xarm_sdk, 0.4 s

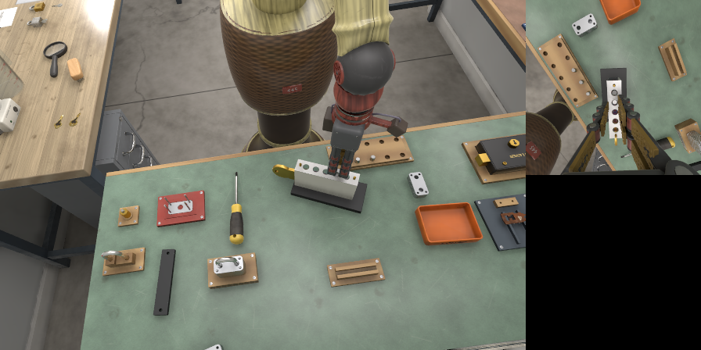R 556 41 133, 0 -1 -100, 89 -46 1, 19. Base. Camera 902 -130 753, -50 0 -87, 15 98 -9
arm.set_servo_cartesian([556.2, 40.8, 132.6, 179.6, 0.2, 62.7])
arm.set_gripper_position(122)
base.move(0.0, 0.0, 0.0)

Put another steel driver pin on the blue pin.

arm.set_servo_cartesian([531.1, 87.4, 137.0, 180.1, 0.1, 78.2])
arm.set_gripper_position(154)
base.move(-0.1, 0.0, 0.0)
